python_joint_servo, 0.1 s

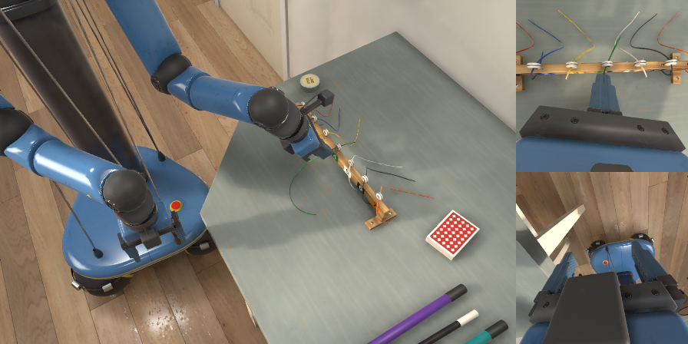R joints -36 31 68 0 -99 36, 514 99 806, 0 0 -100, 0 -100 0, 94. L joints 24 15 98 -27 -94 -128, 491 513 866, 6 53 -85, 99 -12 0, 0. Torso joints 644. Camera 1013 194 1676, -55 17 -82, 40 91 -8
right.servo_j([-0.627, 0.538, 1.194, 0.000, -1.732, 0.627])
right.gripper.move(0.094)
left.servo_j([0.425, 0.259, 1.708, -0.473, -1.642, -2.233])
left.gripper.move(0.000)
torso.move(0.644)

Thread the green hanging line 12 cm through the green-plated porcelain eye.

left.servo_j([0.433, 0.232, 1.730, -0.486, -1.574, -2.288])
